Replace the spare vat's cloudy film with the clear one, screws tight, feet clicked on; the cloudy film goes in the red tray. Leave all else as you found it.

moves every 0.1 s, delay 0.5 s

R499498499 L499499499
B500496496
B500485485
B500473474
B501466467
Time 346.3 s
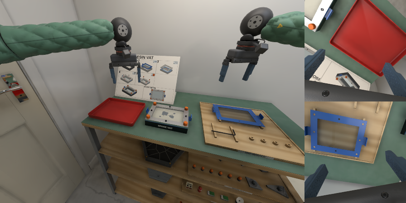C531 R593549373500600500401500488110e679521285 L468555383500600500401500488110e358515322

B501467468
B500473474
B500485486
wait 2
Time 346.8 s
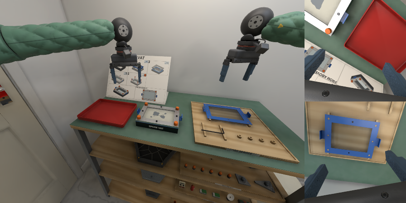C531 R594549373500600500401500488110e680522285 L469554383500600500401500488110e359515322

hold
R506502500
L506498499
hold
hold
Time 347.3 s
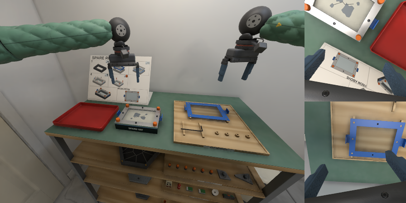C531 R592548373500600500401500487110e679520286 L467555383500600500401500487110e357516321

hold
hold
R485503494500501500460 L499502494500501500460
R469508488500503500460 L498505488500503500460
R454510483500504500460e486481517 L494508483500504500460
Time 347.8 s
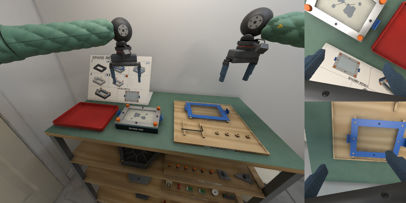C531 R593549373500600500401500488110e679521285 L468554382500600500401500488110e358515322

R447511481500505500460e482476520 L493509481500505500500
R445513480500505500466e479475523 L493510479500505500500
R445514480500505500500e477475525 L494512477500505500500
R446514480500505501500e472474527 L495513476500506500500
R444514480500505501500e469473529 L494513475500507500460
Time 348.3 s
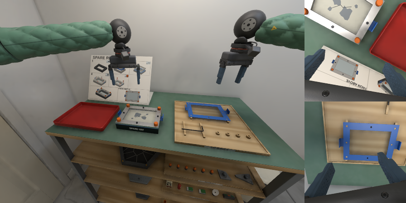C531 R581552369500600500400500491064e676517288 L467557378500600500400500491110e355517320

R445513480500505501500e466473530 L493512476500506500460
R445513480500505500500e462473532 L493512477500505499500
R444514480500505500500e458473533 L494511479500505499500
R443514480500506501500e454474533 L494510480500505500500
R446513481500505501500e452476532 L495508483499505500500
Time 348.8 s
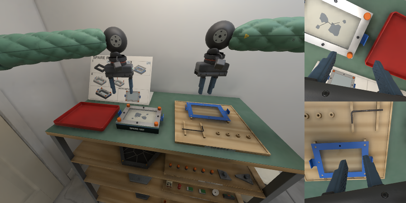C531 R552560359500600500400500501030e663502301 L464564366499600500400499503049e349520316

R447513481500505501500e449478531 L496507484499504500500
R453512483500504501500e453483527 L497507486500503500500
R461509486500503501500e459488522 L497506487500503500500
R470506489500503501500 L498504489500503500500
R478504492 L499503492500502500500
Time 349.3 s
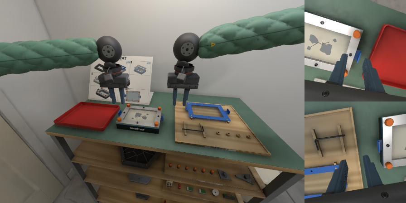C531 R522569349501600500401501511030e641487316 L461571356500600500401500512030e344524312

R489502495500501501500 L500501495
hold
hold
hold
hold
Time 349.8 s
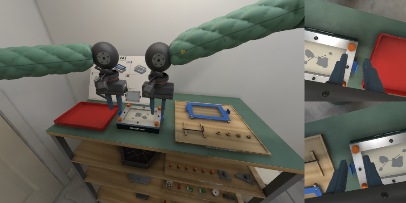C531 R503574342500600500401500517030e621479326 L460574350500600500402500517030e341526310

hold
R501498499 L501498499
L501497498
R501498498
hold
L501499499
hold
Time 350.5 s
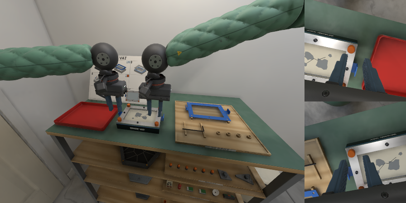C531 R502574342500600500402500517030e621479326 L460574350500600500402500517030e341526309

R502503499 L502504499
R504512499 L504512498
R505518499e497506508 L506518498
R505520498e496506509 L506521498
R504519498 L504520498
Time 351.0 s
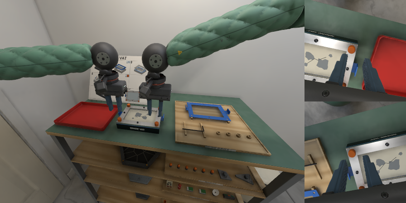C531 R502574342500600500402500517030e621479326 L460574349500600500402500517030e341526309

R502518499 L502518498
R501513499 L501513498
hold
R500500499501500500500
R500498499501500500470 L500498499500500500470
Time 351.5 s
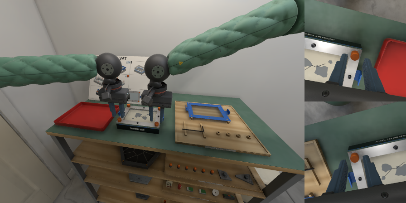C531 R504584341500600500402500517030e621482329 L462584349500600500402500517030e342531312

hold
hold
hold
hold
hold
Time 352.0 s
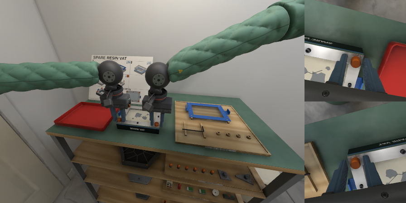C531 R504587341500600500402500517028e620483330 L462588349500600500402500517030e342533313

hold
L501498499
L501497499
R501499499500500500500 L501495499
L501493499
R500498499 L500492499
R500497499 L500492499
R500496499 L501490499e502495500
R500494499 L501489499
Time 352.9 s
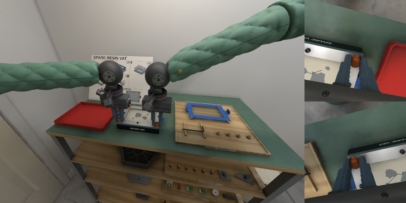C531 R505587341500600500402500517017e620483330 L462587349500600500402500517017e342532313

R501491499 L501491499
R501489499 L500496499
R500489499e499498499
R500490499e498497499
R500493499
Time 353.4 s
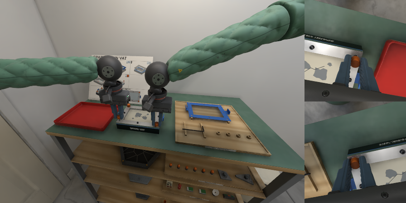C531 R504586341500600500402500517017e620483330 L462582349500600500402500517017e342529312

hold
hold
hold
R494501490 L493501490
R487504480 L486504481
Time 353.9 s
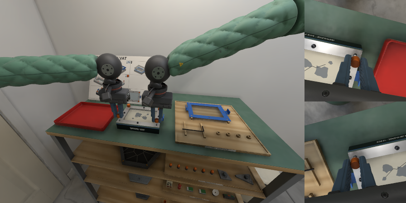C531 R504582341500600500402500517017e621481328 L462582349500600500402500517017e342529312

R483509475 L481509476
R483515476e473497513 L481515476
R490524485e477503515 L489523486
R497528495e484510517 L497528496
R501524500e490512515 L501524500500500501500
R502516500e494509510 L502515500
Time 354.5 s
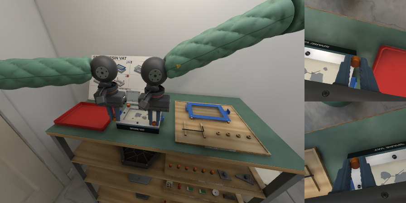C531 R500584335500600500402500517017e615479330 L457585342500600500402500517017e336531306

R502506498 L501506498
hold
hold
hold
hold
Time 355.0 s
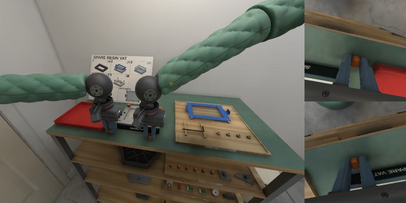C531 R497597331500600500402500517017e607480335 L454597339500600500402500517017e334538304

hold
L502499500
hold
hold
hold
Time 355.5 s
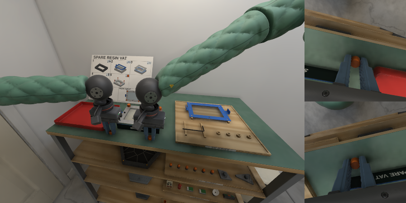C531 R497597331500600500402500517017e607480336 L454597339500600500402500517017e334538304

R500499499500500500513 L501499499500500500513
hold
hold
hold
R501489499 L501488499
R501470499 L501469499
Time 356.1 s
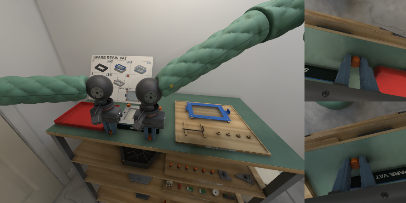C531 R497597331500600500402500517021e607480336 L454597339500600500402500517017e334538305

R505462511e519496488 L506462511e508482504
R513468533e524505492 L513467533e518484518
R518479551e524515499 L519478550e526492528
R519488559e520519503 L521487558e529497531
R518490557e515518505 L519490556e529498530
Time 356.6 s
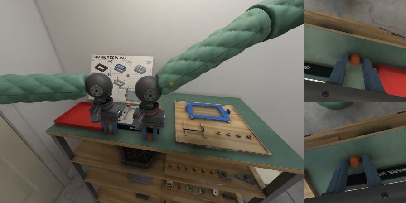C531 R497591331500600500402500517030e609479333 L454592339500600500402500517030e334535304

R516491548e510514506 L516491547e526499526
R512492537e505511506 L513492536e522500521
R510493529e502509506 L511494529e519502517
R506496518e500507505 L507496518
hold
